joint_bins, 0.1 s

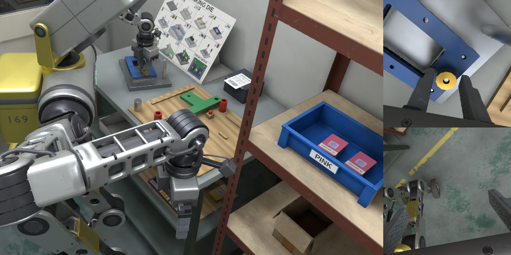R joints 25 120 -9 124 122 -89 25, 275 -375 316, 0 0 -100, 0 -100 0, 110. L joints 48 100 -75 103 91 -63 40, 284 522 68, 0 0 -100, 59 -81 0, 35. Torso joints 387. Base. Camera 153 -895 985, 19 74 -65, 98 -16 10

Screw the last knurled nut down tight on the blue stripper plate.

128 128 128 128 128 128 128 255 128 128 128 129 126 128 172 81 128 128 128 128
